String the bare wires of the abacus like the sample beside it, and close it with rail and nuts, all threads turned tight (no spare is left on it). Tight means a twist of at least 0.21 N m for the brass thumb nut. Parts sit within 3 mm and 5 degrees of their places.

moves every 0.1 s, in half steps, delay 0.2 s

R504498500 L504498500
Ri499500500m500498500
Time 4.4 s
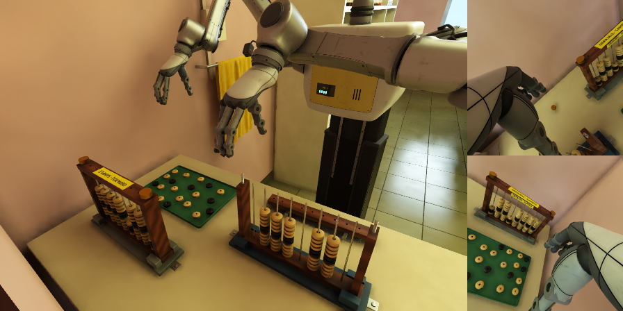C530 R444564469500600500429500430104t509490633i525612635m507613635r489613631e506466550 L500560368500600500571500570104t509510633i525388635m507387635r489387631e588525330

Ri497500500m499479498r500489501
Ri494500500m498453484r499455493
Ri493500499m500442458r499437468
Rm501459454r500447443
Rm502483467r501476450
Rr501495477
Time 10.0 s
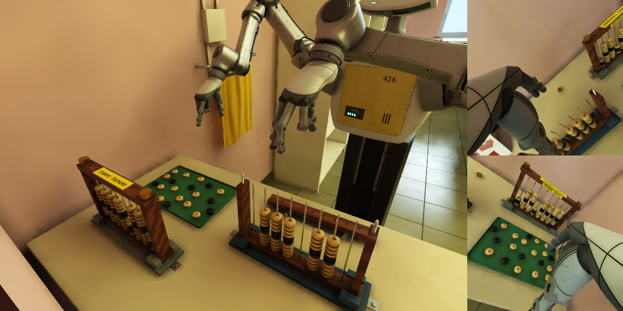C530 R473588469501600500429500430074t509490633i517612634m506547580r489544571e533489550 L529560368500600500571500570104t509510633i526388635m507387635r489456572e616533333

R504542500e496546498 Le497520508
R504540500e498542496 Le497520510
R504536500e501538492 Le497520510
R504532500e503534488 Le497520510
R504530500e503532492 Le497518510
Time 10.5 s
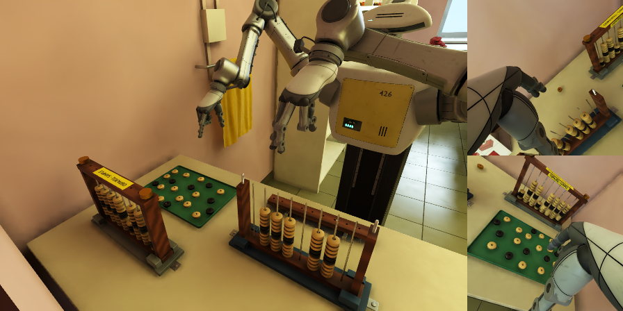C530 R473599469500600500429500430074t509490633i517612634m506547580r489544571e533501550 L529560368500600500571500570104t509510633i526388635m507387635r489456572e615538335

R504526500e498530496 L504500500e497516508
R502522500e494526497 Le497512506
R502518500e494520497 Le498512504
R502514500e494516497
R504508500e496512500
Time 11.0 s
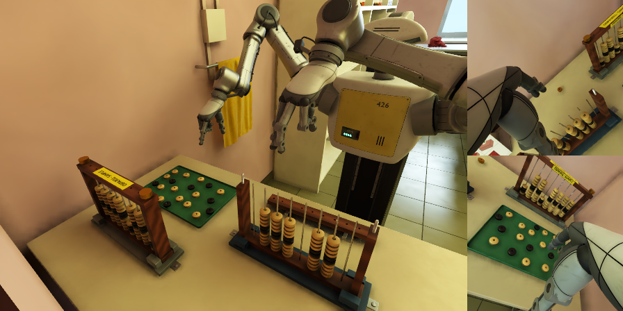C530 R473607469500600500429500430074t509490633i517612634m506547580r489544571e534509549 L529560368500600500571500570104t509510633i526388635m507387635r489456572e615542337

hold
hold
hold
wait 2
L510494481500504500500t501495501i500504501m500503500e521490492
L517486460500510500500t501492501i500507501m500507500e544480485
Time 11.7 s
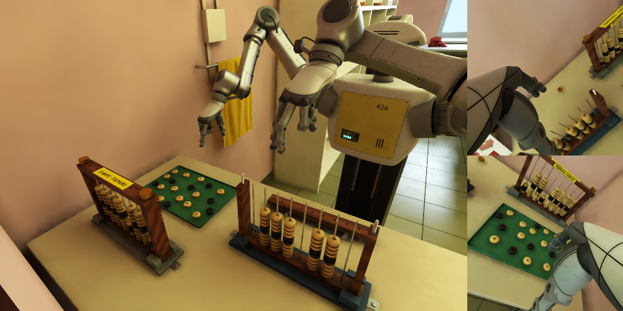C530 R473608469500600500429500430074t509490633i517612634m506547580r489544571e534511549 L529560368500600500571500570104t509510633i526388635m507387635r489456572e615543337

R504498500 L525474436500518500500t502489500i500510500m500510500e559488476
L531468421500522502500t502490500i500510500m500510500e559504472
L534466409500524502500t502490500i500509499m500510500e562512471
L535466405500526500500t502491500i500510500m500511500
L535464403500526500500t502490500i500510500m500511500
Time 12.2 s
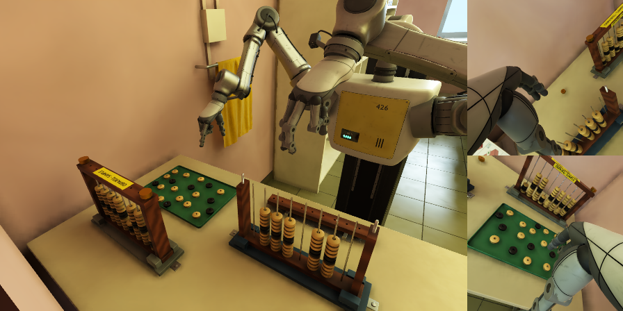C530 R473608469500600500429500430074t509490633i517612634m506547580r489544571e534511549 L533556356500600500578500562084t511498634i526399636m506397635r489456572e626541333

L535464403500526500500t501496500i500505500m500510500
L535464403500526502500t501496500i500505500m500505500
L535466405500526502500t500501500i500500499m501500500
L534468411500524500500t500492500i500504500m500503500r500500499
L531470419500520500500t500499500i500501500m500502500r501500500
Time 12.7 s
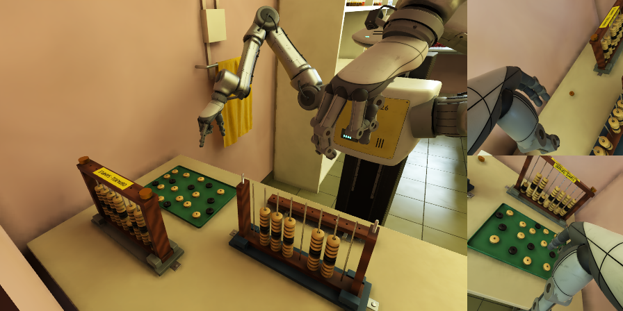C530 R473608469500600500429500430074t509490633i517612634m506547580r489544571e534511549 L541547332500600500591500542060t512488634i526411635m506413635r489456572e639543328

L523476438498516500500t500498500m500501500r501500500
L517482458498512500500i500501500m501500500r500500501
L510490481m501500500r499500500
L505496494m500501500
Lm499500500
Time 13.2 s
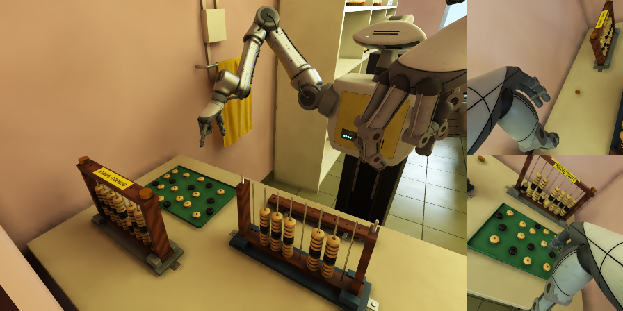C530 R473608469500600500429500430074t509490633i517612634m506547580r489544571e534511549 L547541313500600500597500526055t513484634i526413635m507414635r490456571e641542327

hold
hold
hold
L504498502
L506496503
hold
